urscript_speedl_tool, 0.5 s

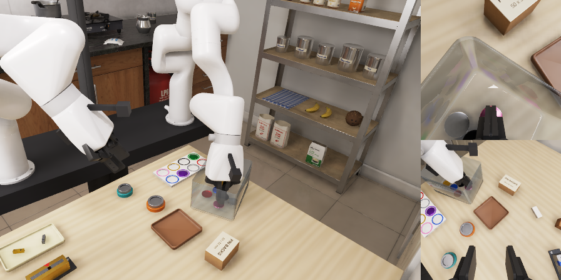R -182 414 579, 59 81 1, 2 0 -100, 37. L 76 600 683, -3 91 -42, -97 -12 -20, 0. Camera 1399, 4 52 85, 100 -7 0

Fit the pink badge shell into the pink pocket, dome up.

speedl(in_tool([0.000, 0.000, 0.000, 0.00, 0.00, 0.00]), a=5) # right
rq_move(149) # right
speedl(in_tool([0.008, 0.006, 0.003, 0.28, -0.09, -0.14]), a=5) # left
rq_move(149) # left
